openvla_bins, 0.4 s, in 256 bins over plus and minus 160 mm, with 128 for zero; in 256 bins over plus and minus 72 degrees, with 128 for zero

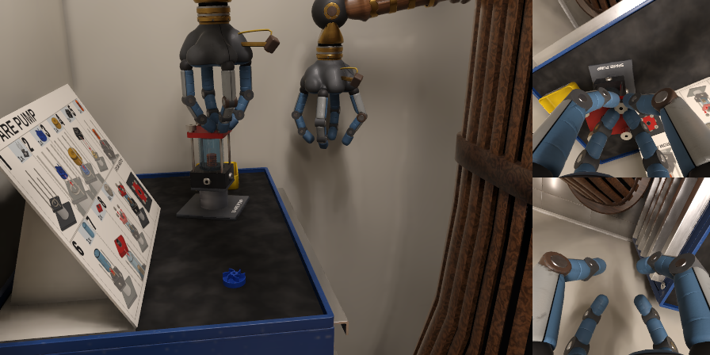R 146 -96 1191, 2 95 31, -94 -9 32, 66, tips 0 -43 179, 42 0 179, 0 42 179, -42 0 179. L -88 -105 958, 3 95 31, 42 27 -86, 15, tips 0 17 178, 17 0 178, 0 -17 179, -17 0 178. Base. Camera 382, -2 -95 -31

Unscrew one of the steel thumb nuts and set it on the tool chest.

128 128 128 128 128 128 86 128 128 128 128 128 128 128 128 128 128 128 128 128 128 128 126 45 101 0 128 128 128 128 128 128 128 128 128 128 128 128 128 128 128
